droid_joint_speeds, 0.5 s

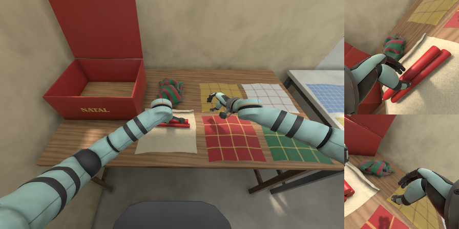R joints 46 59 -56 101 35 -34 76, 574 -184 907, 27 35 -90, 93 16 34, 31, tips 13 17 104, 17 62 105, 4 62 105. L joints 46 14 -43 86 38 -95 80, 538 20 844, 0 1 -100, -100 6 0, 29, tips 12 -19 104, 17 -60 105, 3 -60 105. Torso joints 275. Base. Head 0 46. Camera 122 -1 1397, 63 0 -78, 0 -100 0

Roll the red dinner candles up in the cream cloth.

[0.00, 0.00, 0.00, 0.00, 0.00, 0.00, 0.00, 0.61, 0.000, 0.000, 0.000, 0.000, 0.000, 0.000, 0.000, 0.000, 0.000, 0.02, 0.03, 0.08, 0.09, 0.09, -0.12, -0.02, 0.64, 0.000, 0.000, 0.000, 0.000, 0.000, 0.000, 0.000, 0.000, 0.000, 0.000, 0.000, 0.000, 0.000, 0.00, 0.00]
